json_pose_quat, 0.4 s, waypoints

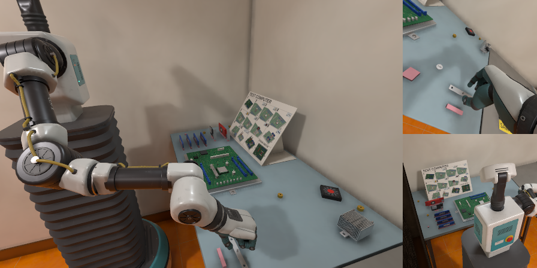R 464 -571 50, 5 0 -100, 100 -5 5, 14, tips 15 26 124, 15 66 125, 7 44 74, -10 40 66, -21 40 59. Base. Camera 299 -863 510, 25 88 -41, 95 -30 -6
{"arm": {"position": [0.464, -0.571, 0.050], "rotation": [0.019, 0.724, 0.689, 0.020], "gripper": 0.014, "thumb": [0.015, 0.026, 0.124], "index": [0.015, 0.066, 0.125], "middle": [0.007, 0.044, 0.074], "ring": [-0.010, 0.040, 0.066], "little": [-0.021, 0.040, 0.059]}, "base": [0.000, 0.000, 0.000]}

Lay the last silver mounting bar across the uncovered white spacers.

{"arm": {"gripper": 0.007, "thumb": [0.016, 0.029, 0.124], "index": [0.015, 0.062, 0.125], "middle": [0.007, 0.043, 0.073], "little": [-0.022, 0.040, 0.058]}}
